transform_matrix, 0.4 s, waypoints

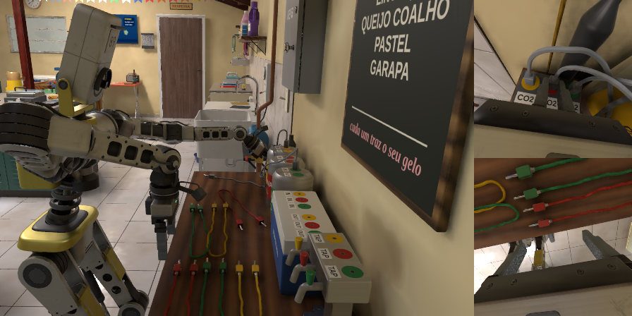R 341 -293 102, 1 0 -100, 0 -100 0, 110. L 697 460 83, 80 0 -60, 0 -100 0, 17. Base. Camera 489 -1087 553, 2 96 -28, 100 -1 2
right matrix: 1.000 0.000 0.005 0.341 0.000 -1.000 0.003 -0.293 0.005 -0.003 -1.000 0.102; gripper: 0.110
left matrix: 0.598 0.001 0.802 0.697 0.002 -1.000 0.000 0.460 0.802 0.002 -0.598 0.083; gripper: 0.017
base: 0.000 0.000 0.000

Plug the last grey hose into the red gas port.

right matrix: 1.000 0.000 0.000 0.344 0.000 -1.000 0.000 -0.291 0.000 0.000 -1.000 0.102
left matrix: 0.614 0.001 0.790 0.697 -0.004 -1.000 0.004 0.462 0.790 -0.006 -0.614 0.061; gripper: 0.000
